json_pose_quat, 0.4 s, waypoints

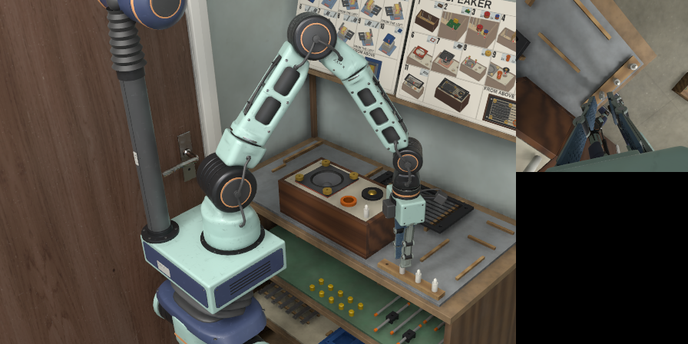R 373 -224 77, 0 0 -100, -49 -87 0, 26. Base. Camera -675 -999 1090, 54 67 -51, 75 -65 -7
{"arm": {"position": [0.373, -0.224, 0.077], "rotation": [0.001, 0.967, -0.254, -0.001], "gripper": 0.026}, "base": [0.000, 0.000, 0.000]}

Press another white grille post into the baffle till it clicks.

{"arm": {"position": [0.373, -0.225, 0.058], "rotation": [0.001, 0.967, -0.254, 0.000]}}
